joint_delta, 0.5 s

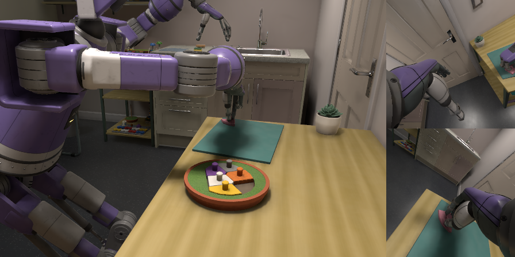R joints 121 -4 -94 75 84 -49 7, 495 236 35, 0 0 -100, 28 96 0, 9, tips 15 33 125, 24 58 126, 6 57 125, -10 40 66. L joints 114 93 -41 96 92 -91 4, 426 499 278, 0 0 -100, -100 0 0, 96, tips 15 12 123, 21 -106 124, 4 -106 125, -13 -107 122. Torso joints 300. Base. Camera 441 -824 381, -7 93 -35, 100 7 1

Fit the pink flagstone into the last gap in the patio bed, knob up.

R515503518503518480487491t500505498i499498499m500499500r500500497
